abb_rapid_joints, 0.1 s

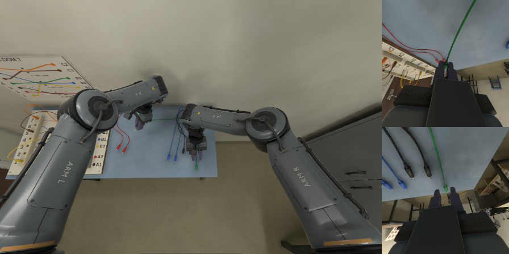R joints 72 -4 -124 58 -68 28 150, 365 -28 54, -50 -3 -87, 7 -100 0, 26. L joints 84 0 -147 47 -73 33 88, 510 262 117, -33 37 -87, -75 -66 1, 11. Torso joints 574. Base. Head 0 69. Camera 216 0 861, 36 0 -93, 0 -100 0
T_ROB_R: MoveAbsJ [72.5,-3.7,-124.1,57.8,-68.0,27.9,149.6], vmax, fine, tool0;
T_ROB_R: g_MoveTo 25.5;
T_ROB_L: MoveAbsJ [83.7,0.4,-146.9,47.5,-72.9,32.8,87.5], vmax, fine, tool0;
T_ROB_L: g_MoveTo 10.5;
Set_torso [574.2];
Set_base [0.0,0.0,0.0];
Set_head [0.0,68.8];

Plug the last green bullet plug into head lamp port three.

T_ROB_R: MoveAbsJ [72.3,-4.0,-124.2,57.3,-67.9,27.9,149.4], vmax, fine, tool0;
T_ROB_L: MoveAbsJ [83.5,0.1,-147.3,46.7,-72.8,33.0,87.1], vmax, fine, tool0;
T_ROB_L: g_MoveTo 0.0;
Set_base [0.1,0.1,0.0];
Set_head [0.1,68.8];
